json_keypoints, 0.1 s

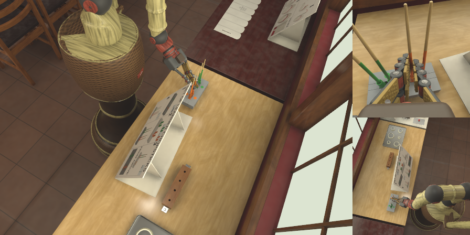R 489 -1 107, 77 -22 -60, -28 -96 -1, 5. Base. Camera 607 -678 1021, -12 46 -88, 92 38 7
{"arm": {"points": [396.5, 25.9, 178.3, 492.5, 11.0, 106.8, 485.4, -12.7, 106.6]}, "base": [0.0, 0.0, 0.000]}

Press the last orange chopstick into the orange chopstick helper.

{"arm": {"points": [395.6, 25.3, 181.1, 490.5, 8.4, 109.0, 484.8, -10.8, 108.8]}}
